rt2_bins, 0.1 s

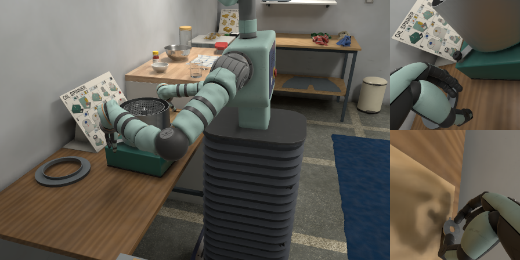R 497 -460 761, -44 -35 -83, 65 -76 -2, 12, tips 14 22 91, 15 55 91, 5 37 56. L 460 291 911, 0 -1 -100, -71 71 0, 29, tips 13 -18 104, 20 -60 105, 5 -60 105. Base. Camera -150 1238 1501, 26 -86 -43, -96 -29 -1

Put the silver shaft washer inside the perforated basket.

0 128 128 142 129 126 141 227 128 128 128 128 128 128 128 128 128 128 128 128 128 128 128 163 128 128 128 128 128 128 128 128 128 128 128 128
